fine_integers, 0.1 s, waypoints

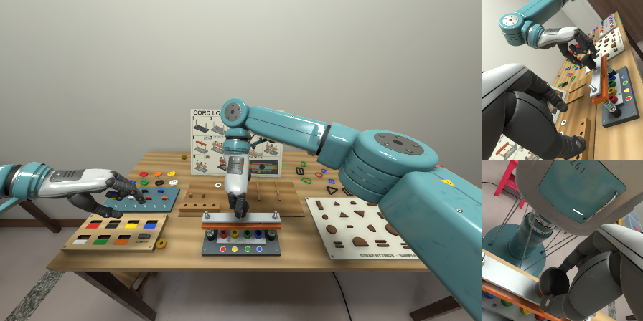R 465 1 166, 2 -4 -100, -98 18 -2, 22, tips 16 21 124, 14 71 125, 6 45 63. L 435 254 202, 15 -34 -93, -39 84 -37, 25, tips 15 -19 125, 16 -74 126, 6 -44 74. Base. Head 0 35. Camera 199 0 498, 81 0 -58, 0 -100 0
46521,56,16621,20090,-23991,620,2175,1551,2082,12416,1447,7061,12503,647,4452,6315,43492,25418,20237,-6452,29423,-5688,2518,1544,-1883,12470,1573,-7444,12579,632,-4357,7428,0,0,0,-13,6195

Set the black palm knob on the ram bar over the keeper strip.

46523,56,16586,20114,-24027,333,699,1680,4752,11626,1831,4709,11753,649,4458,6312,43479,25429,20150,-6572,29391,-5643,2433,1552,-1876,12471,1571,-7371,12577,584,-4314,7289,11,38,-9,-16,6224
